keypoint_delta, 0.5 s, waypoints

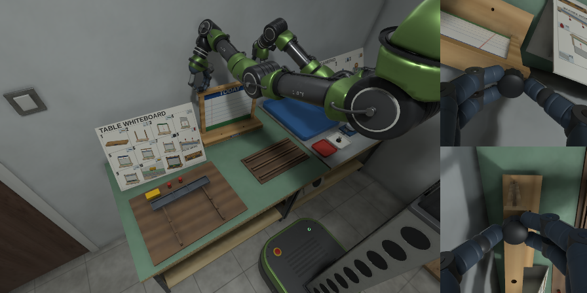R 193 557 1024, 0 100 0, 53 0 -85, 18, tips 0 -19 145, 12 16 146, -12 17 146. L -86 556 884, 1 100 0, -74 1 -68, 19, tips 0 18 145, 12 -18 146, -12 -19 146. Base. Camera 874, 1 73 68, 100 -1 0

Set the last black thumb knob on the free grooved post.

R500501500508500487493500512t500512496i500490496m500490496 L500502500509500509488500489t500494498i500506498m500508497 B500500500
